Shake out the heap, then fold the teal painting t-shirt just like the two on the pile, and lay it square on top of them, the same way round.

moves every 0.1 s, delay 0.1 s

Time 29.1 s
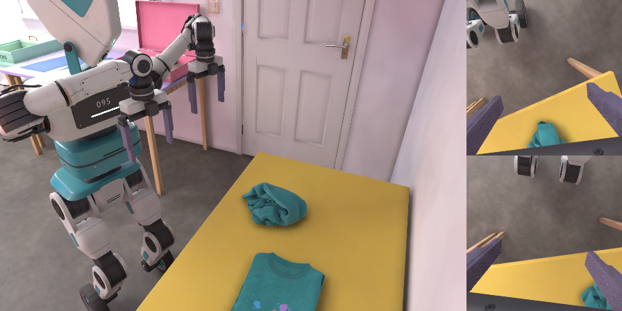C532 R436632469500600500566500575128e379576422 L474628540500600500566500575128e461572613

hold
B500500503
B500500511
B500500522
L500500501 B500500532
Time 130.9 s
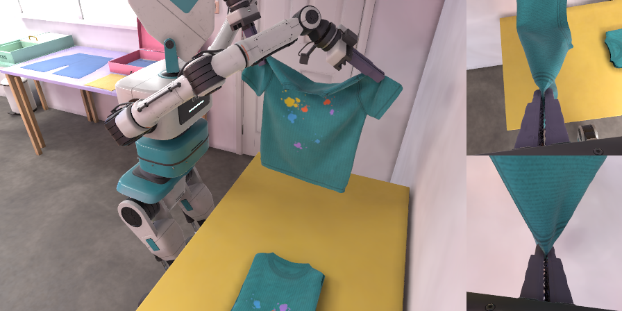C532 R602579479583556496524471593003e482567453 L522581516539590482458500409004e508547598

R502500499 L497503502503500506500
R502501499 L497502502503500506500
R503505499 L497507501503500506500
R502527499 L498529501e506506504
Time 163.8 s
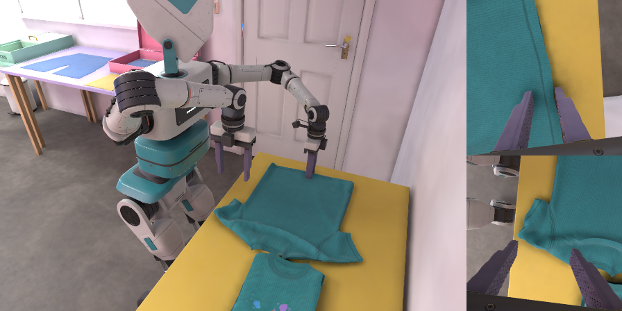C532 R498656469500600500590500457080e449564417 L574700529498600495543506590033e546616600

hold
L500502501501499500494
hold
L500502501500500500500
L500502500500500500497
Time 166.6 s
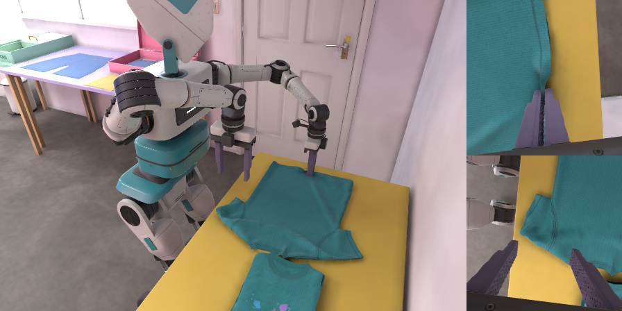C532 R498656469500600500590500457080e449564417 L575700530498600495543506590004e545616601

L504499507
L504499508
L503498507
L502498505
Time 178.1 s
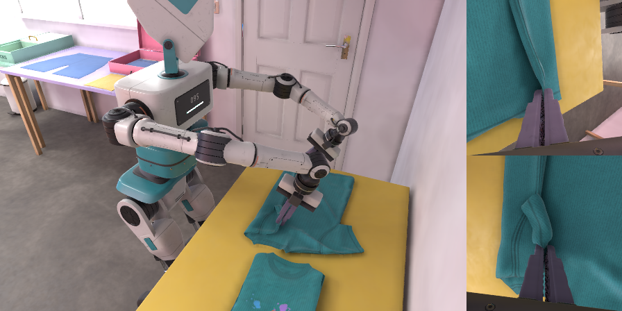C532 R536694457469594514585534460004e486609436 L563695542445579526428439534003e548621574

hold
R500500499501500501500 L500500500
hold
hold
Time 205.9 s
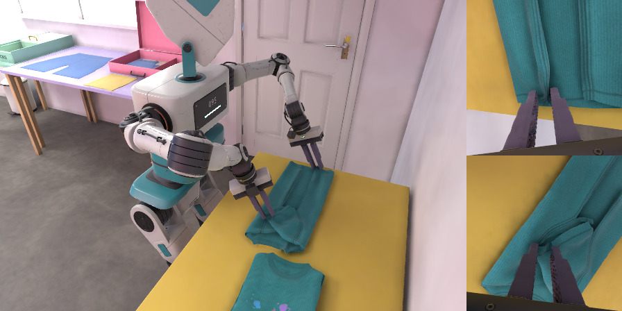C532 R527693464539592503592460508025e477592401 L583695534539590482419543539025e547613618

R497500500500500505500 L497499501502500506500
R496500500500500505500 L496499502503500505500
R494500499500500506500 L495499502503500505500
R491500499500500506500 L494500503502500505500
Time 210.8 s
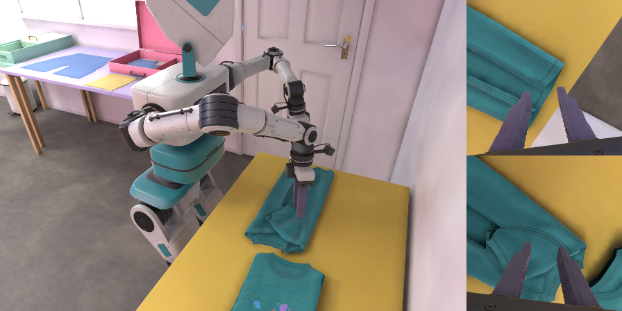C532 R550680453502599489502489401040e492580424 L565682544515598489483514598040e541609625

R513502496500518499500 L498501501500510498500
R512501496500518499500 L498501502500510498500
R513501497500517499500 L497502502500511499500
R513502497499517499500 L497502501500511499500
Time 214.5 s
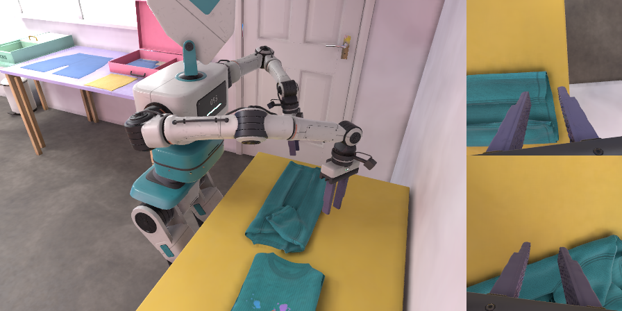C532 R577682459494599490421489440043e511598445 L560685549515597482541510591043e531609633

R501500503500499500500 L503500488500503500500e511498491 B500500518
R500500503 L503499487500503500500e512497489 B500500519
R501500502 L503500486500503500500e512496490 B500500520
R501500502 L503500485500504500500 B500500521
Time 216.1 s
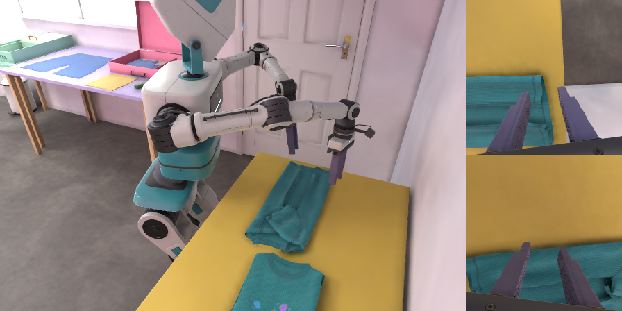C532 R590682500497599489442489420043e530600469 L560684551515597483539510592043e524606633

R500500499 L504501482500505500500 B500500523
L505500482500505500500 B500500522
R500500498 L504500482499504500500e511496486 B500500521
L504500483499504500500e510496487 B500500521
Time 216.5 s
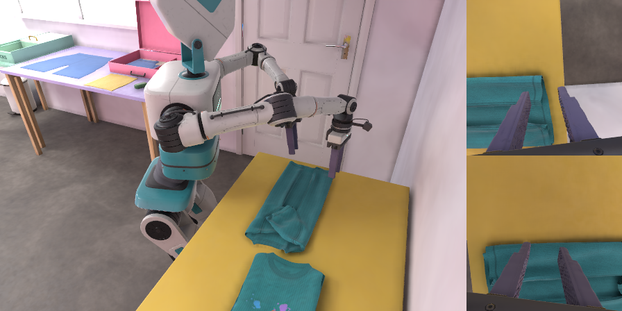C532 R591682508498599488447489416043e532600474 L560685551515597483539510591043e523606632

R500500498 L504499483500504500500 B500500520
L504500484500504500500 B500500519
R500500498500501500500 L504500484500504500500 B500500519
R500500498 L503500485500504500500 B500500518
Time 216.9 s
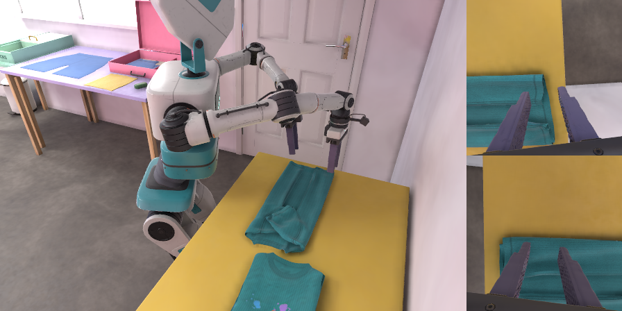C532 R592682517499599488452489413043e535600478 L560685551515597483539510591043e521605630

R500500498 L503500486500504500500 B500500516
R500500497 L503500486500504500500 B500500514
R500500497500501500500 L503500487500503499500 B500500514
R500500497 L503500488500503499500 B500500513
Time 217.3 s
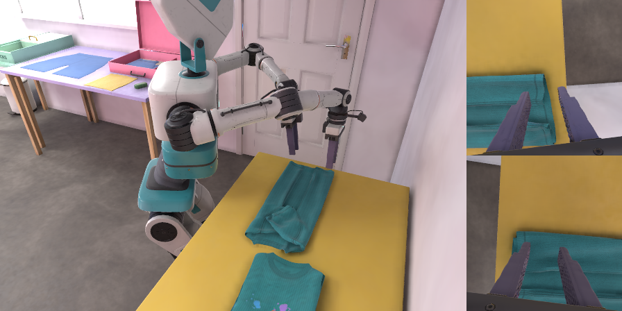C532 R592682523499599488456489411043e537599482 L560685550514597483540510591043e519605629

R500500498 L503500490499503500500 B500500511
R501500497 L502500490 B500500509
R501500496500501500500 L502500491500502500500 B500500508
R500500497 L502500493 B500500507
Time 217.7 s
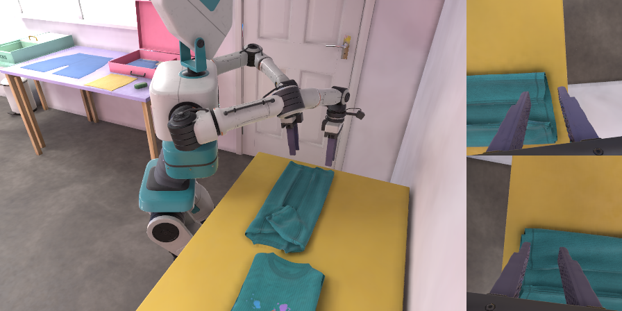C532 R592682527500599488458489410043e539599484 L560685549515597482540511591043e518606628

R500500497 L501500494500502500500 B500500505
R500500497 L501500495 B500500503
R500500496500501500500 L501500495500501500500 B500500502
R500500496 L501500496
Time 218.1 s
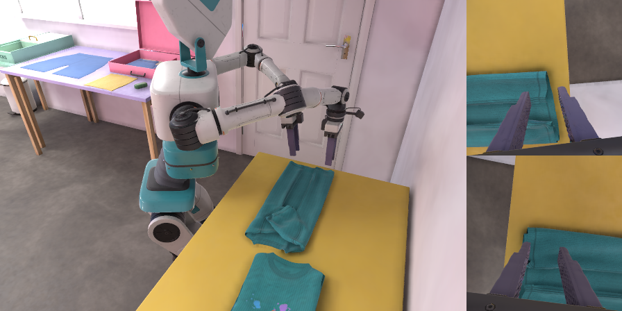C532 R592682528500599488459489410043e540598484 L561685548515597482541510590043e518606627

hold
R500500498 L501500498500501500500
R500500498
hold
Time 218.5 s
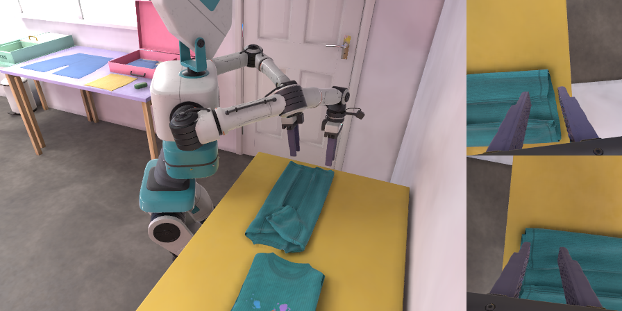C532 R592682527500599488458489410043e540598483 L561685547514597482542510590043e519606626

R500500500500501500500
hold
hold
R501505504 L500503499
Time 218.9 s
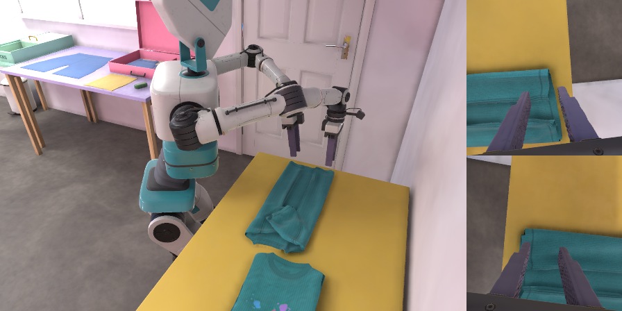C532 R592682527500599488457489410043e540598483 L561685547514597482543510590043e519606626

R501511509e500515509 L501507498
R501513510e500518509 L501509498
R501512509 L500508498
R501511507 L500508498
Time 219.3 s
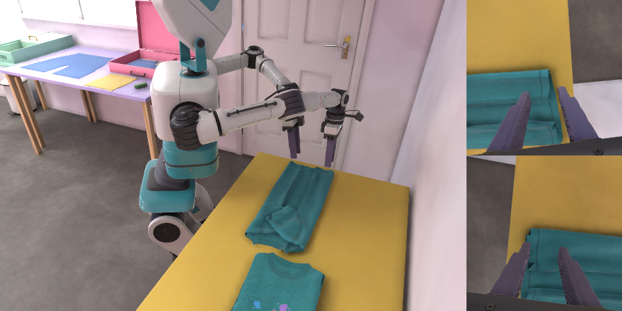C532 R592686529499599488457489410043e540603486 L561687546514597482543510590043e519607625

R501511507 L500509499
R502511505500500499500 L500509499
R501511503 L501508500
R500510501 L500508500
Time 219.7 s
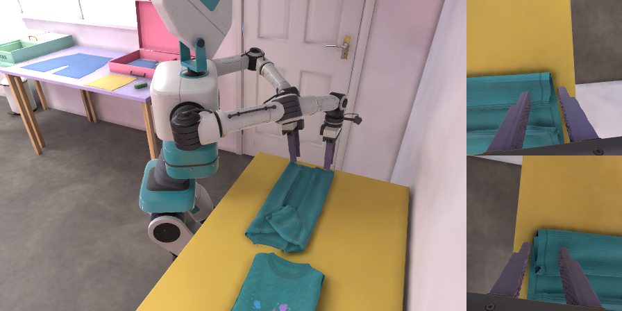C532 R592691532500599488457489410043e539608490 L561691546514597482543510590043e520609624

R500510500e501509498 L500509500
R500510500 L500509500
R501509500 L500509500
R500508500 L500508500
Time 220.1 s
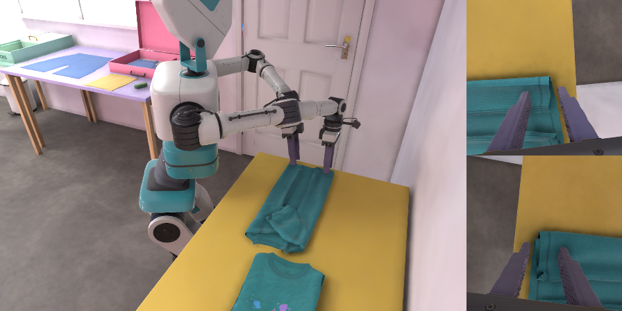C532 R592695532500599488457489410043e539611490 L561695546514597482543510590043e520611624

R500507500 L500508500
R500506500 L500506500
R500505500 L500505500
R500504500 L500504500
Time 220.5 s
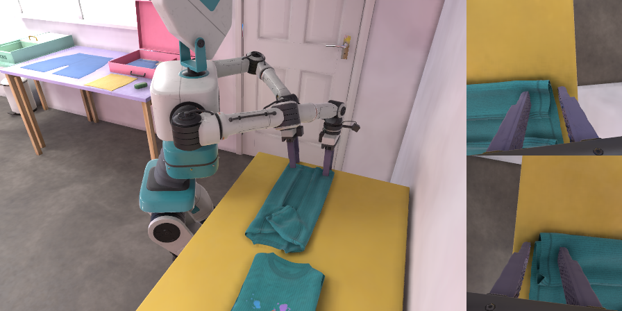C532 R592699532500599488457489410043e539614491 L561698546514597482543510590043e520613623

R500504500 L500503500
hold
hold
R500504499500500500494 L500503499500500500494
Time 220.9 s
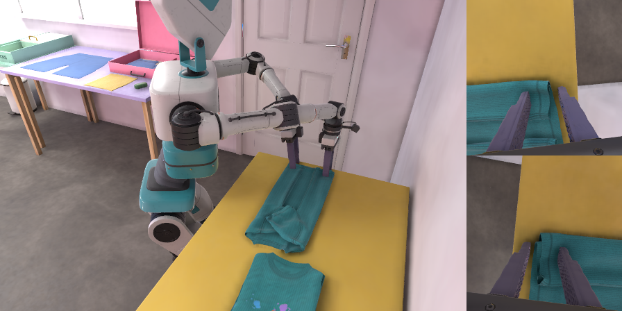C532 R592699533500599488457490410043e539614491 L561699546515597482543510590043e520613623

R499504498500500500489 L499503498500500500489
R499504497 L499503497
R499503496499500501495 L499502497499500501484
R498503496 L498502496
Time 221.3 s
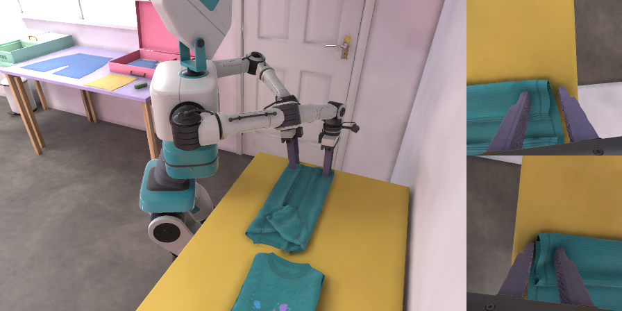C532 R592699532501599489457490410027e539613489 L561699546515597483542509590043e521613623

R498503497499500500494 L498502495499500501478
R498503496 L498502496499500500500
R499503497500500500495 L499502498499500500495
R499503497 L499502498
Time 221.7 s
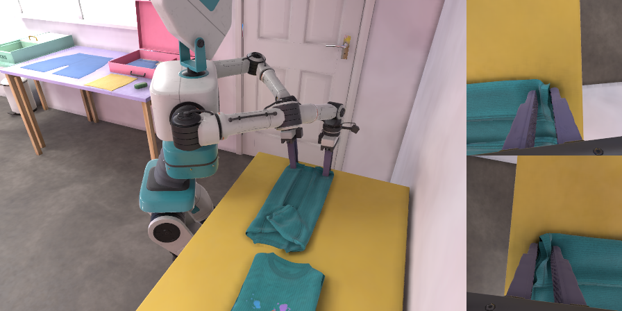C532 R592699531500599488457489410016e540613488 L561699544515597482542511590016e521613622

R499503498500500500495 L499503498500500500495
R499503497 L498502497
R499504497500500500496 L498503498501500500496
R499504497 L499503498
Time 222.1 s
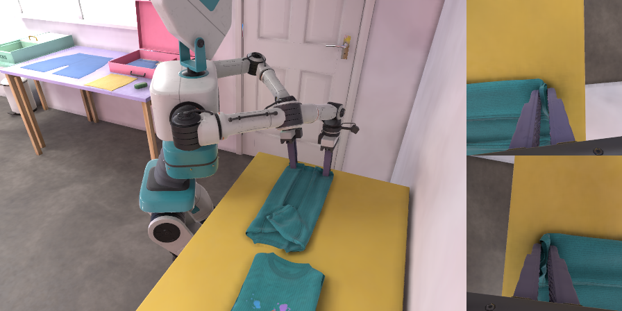C532 R591699530501599488457489410008e540612487 L560699543515597482542511590007e521613622

R498504497 L499503498500500501500
R498504497 L499503498
R499504497 L498503498
R499504497500500501500 L498503498
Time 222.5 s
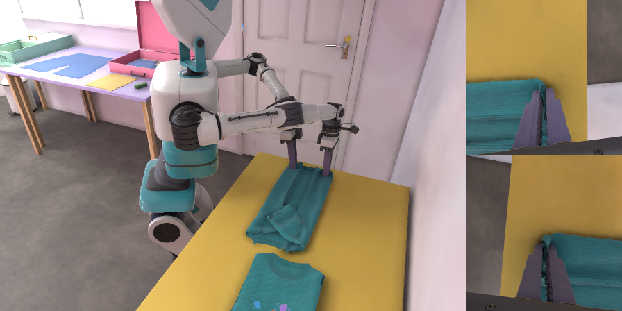C532 R591699529501599488457490410007e541611485 L560699542515597482542511590007e522613621

hold
hold
hold
R499498499501500500500 L499497500501500500500
R499491498501500499500 L499490499502500499500
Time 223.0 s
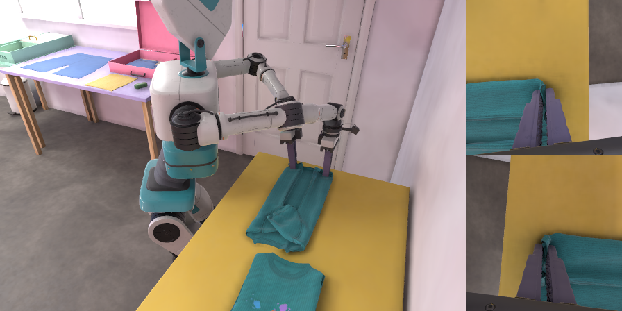C532 R591699529500599488457490410007e541611485 L560699542515597482542511590007e522613621

R499487498502500499500 L500486498502500499500
R499485498502500499495 L499485497502500499495
R499485497502500499500 L498486497502500499500
R498485496502500499500 L498485496502500499500
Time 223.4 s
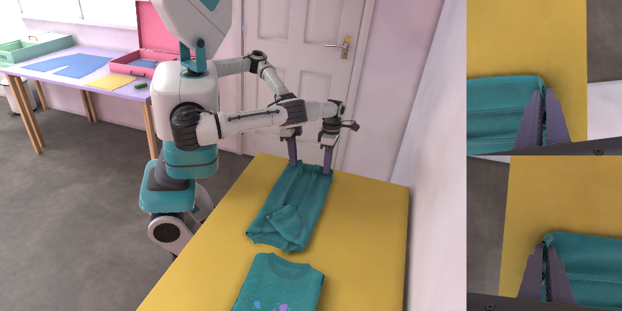C532 R590694528502600491457493410006e542606480 L559694541516598485542507590006e522610620

R498485496502500499500 L498485496502500499500
R497485495502500500500 L498485495502500499500
R497484494503500499500 L497485494503500499500
R497484493504500498500 L497484493504500498500
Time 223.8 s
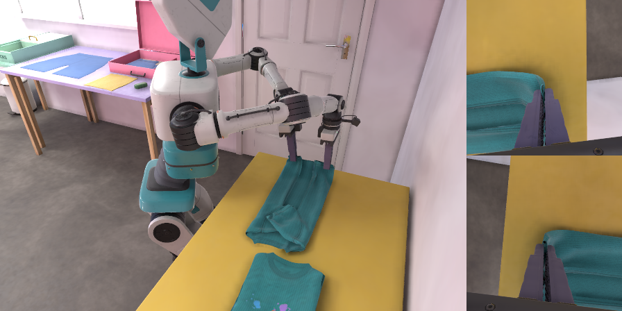C532 R590687526503600494457496410004e543600473 L558687539518598488542504590004e523606618

R496484491504500499500 L496483491504500498500
R495483490504500499500 L495483489504500498500
R494483488504500498500 L494484488504500497500e504483484
R493484487504500498500 L493484487504500497500
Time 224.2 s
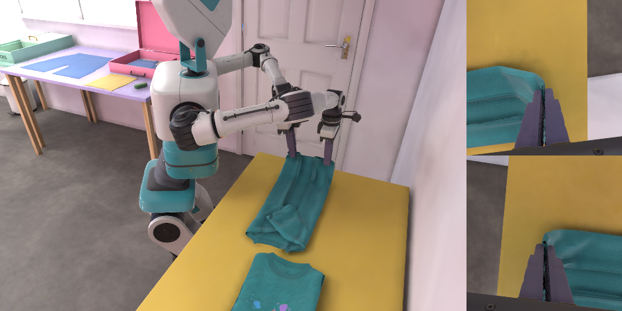C532 R588680522506600500457503410004e542593463 L557680535520598493542497590004e525601612

R493484486505500498500 L493484486504500498500
R493485486504500499500 L493485486504500498500
R493486485503500499500 L493486485503500498500
R493487484502500499500 L492487484502500498500
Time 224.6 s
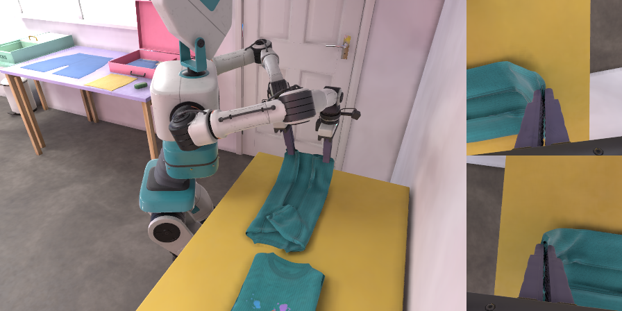C532 R585673516509599507458510410004e539587451 L554672529524597499542490590004e527594603

R492487483502500499500 L491487483
R491488482502500500500 L491488482502501499500
R491488481502500500500 L491488481502501498500
R491489481502500499500 L491489480502500498500
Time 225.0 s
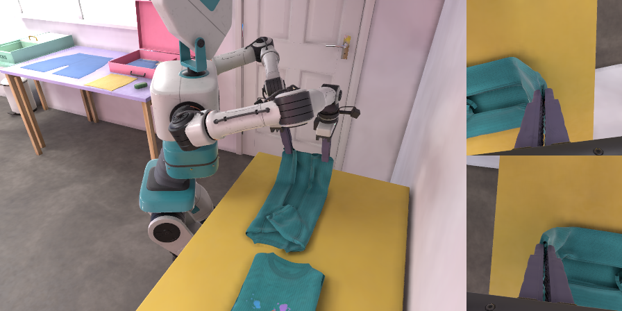C532 R581667509511599510458514410004e536584440 L550667522526596502542487590004e528590595

R491491482502500499500 L491491481502500499500
R491493482502500500500 L491492481502500499500
R491494482501500500500e487496480 L491494482501500498500
R491495482501500499500e487496482 L491495483
